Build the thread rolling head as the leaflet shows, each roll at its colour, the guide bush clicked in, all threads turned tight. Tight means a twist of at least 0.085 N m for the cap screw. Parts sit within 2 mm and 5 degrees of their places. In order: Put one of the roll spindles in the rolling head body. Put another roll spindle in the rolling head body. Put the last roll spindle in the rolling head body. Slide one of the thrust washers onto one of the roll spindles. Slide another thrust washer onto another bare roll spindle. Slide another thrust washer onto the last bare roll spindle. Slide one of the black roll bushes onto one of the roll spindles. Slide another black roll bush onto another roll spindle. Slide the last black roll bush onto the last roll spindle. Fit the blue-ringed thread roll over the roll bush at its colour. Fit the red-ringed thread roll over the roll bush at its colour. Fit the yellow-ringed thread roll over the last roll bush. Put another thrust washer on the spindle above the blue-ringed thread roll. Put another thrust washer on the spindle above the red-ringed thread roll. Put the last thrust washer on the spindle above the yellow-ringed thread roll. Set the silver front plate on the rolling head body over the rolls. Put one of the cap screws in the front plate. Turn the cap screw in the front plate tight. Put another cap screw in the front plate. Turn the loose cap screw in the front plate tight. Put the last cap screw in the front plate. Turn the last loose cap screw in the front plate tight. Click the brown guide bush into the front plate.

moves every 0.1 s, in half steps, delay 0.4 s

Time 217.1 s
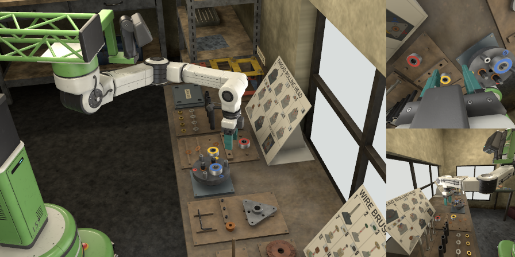C536 R525769590499600500467500406055e455708633

R535540564501468499500
R529534553501476499500
R521526536
R511516520
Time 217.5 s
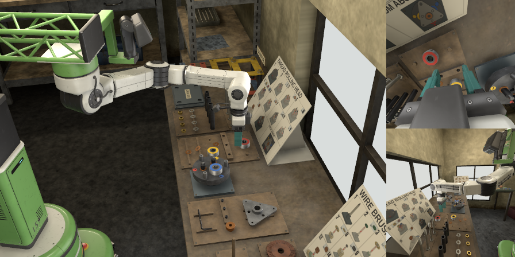C536 R533777606499600500494500400055e455712632

R504506510
hold
hold
hold
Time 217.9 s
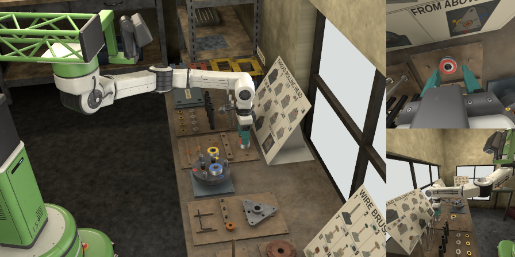C536 R539784617499600500512500401055e458715629

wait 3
R500510500
R500520497
R500526497
R500526500
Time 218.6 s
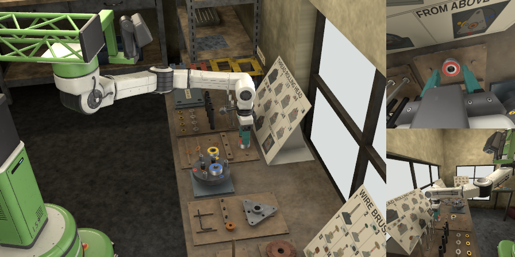C536 R540785618500600501511501401055e459715628

R500520500
R500512500
hold
hold
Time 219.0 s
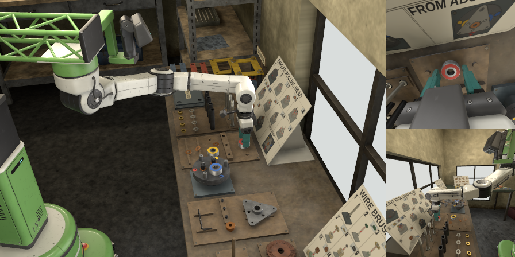C536 R540789618500600501511501401055e459717627

R500500500499498499460
R500500500499498499460
R499498499500500500460
R499498499
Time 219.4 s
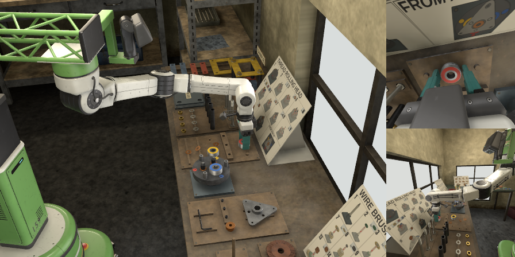C536 R540792618500600501511501401055e459718627

hold
R500500500500500500460
R500498500500500500490
R500484500500500500490e501486504
